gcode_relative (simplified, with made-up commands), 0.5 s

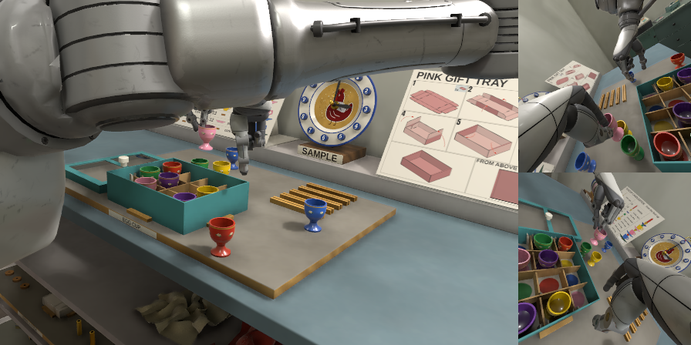R 536 -157 128, 1 -4 -100, 94 35 0, 32, tips 13 18 134, 16 84 135, 7 47 80, -11 43 71. L 677 19 158, 2 -22 -98, -9 97 -22, 0, tips 17 -43 134, 18 -57 135, 7 -49 68, -11 -46 60. Camera -190 -458 349, 90 33 -29, 36 -93 7

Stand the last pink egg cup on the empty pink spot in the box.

T1 G91 G1 X6.6 Y-103.1 Z-2.8 A-1.8 B-0.3 C-4.8 S31.9
T2 G91 G1 X-85.5 Y-80.7 Z0.1 A0.0 B0.1 C-5.2 S0.0
